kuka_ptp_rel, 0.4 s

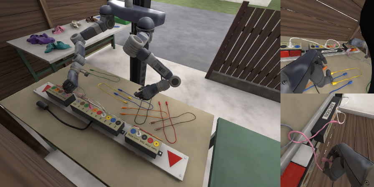R joints 8 69 -85 65 16 -30 -14, 699 77 894, 88 -13 -45, 15 99 0, 2, tips 17 34 106, 18 56 108, 7 45 63, -10 43 56, -22 41 51. L joints 30 97 120 79 -70 -116 -79, 400 427 921, 7 -82 -57, -100 -8 0, 11, tips 18 -28 106, 17 -66 108, 7 -43 74, -10 -40 66, -21 -39 59. Torso joints 505. Base. Camera 861 804 1482, -57 -43 -70, -65 76 6

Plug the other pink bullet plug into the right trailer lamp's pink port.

R: PTP_REL {A1 0.51, A2 -6.66, A3 4.52, A4 0.15, A5 -11.94, A6 3.59, A7 4.59}
R: GRIP(0.0)
L: GRIP(11.9)
